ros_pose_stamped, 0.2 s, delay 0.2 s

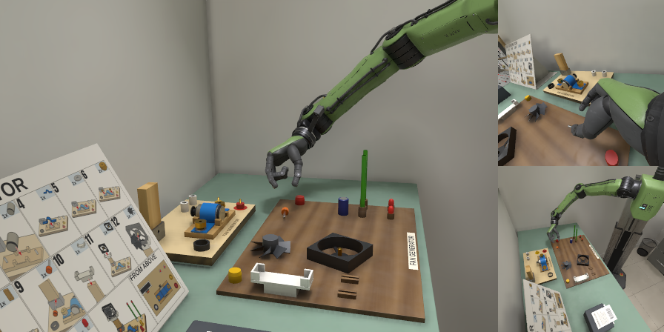R 341 -569 86, 36 66 -66, 84 -53 -6, 19, tips 15 23 124, 15 71 126, 6 43 74, -10 41 66. Base. Camera 958 319 428, -49 -83 -27, -86 51 -3
pose: {position: {x: 0.3407, y: -0.5694, z: 0.0861}, orientation: {x: -0.804, y: -0.429, z: -0.345, w: 0.225}}
gripper: {position: 0.0191}
thumb: {thumb_x: 0.0151, thumb_y: 0.0229, thumb_z: 0.1243}
index: {index_x: 0.0152, index_y: 0.0707, index_z: 0.1256}
middle: {middle_x: 0.0061, middle_y: 0.0433, middle_z: 0.0743}
ring: {ring_x: -0.0104, ring_y: 0.0405, ring_z: 0.0664}
base: {forward: 0.0000, left: 0.0000, turn_left: 0.000}

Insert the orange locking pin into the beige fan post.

pose: {position: {x: 0.3406, y: -0.5699, z: 0.0648}, orientation: {x: -0.804, y: -0.429, z: -0.346, w: 0.225}}
gripper: {position: 0.0193}
thumb: {thumb_x: 0.0146, thumb_y: 0.0224, thumb_z: 0.1245}
index: {index_x: 0.0154, index_y: 0.0705, index_z: 0.1255}
middle: {middle_x: 0.0057, middle_y: 0.0439, middle_z: 0.0739}
ring: {ring_x: -0.0104, ring_y: 0.0405, ring_z: 0.0665}
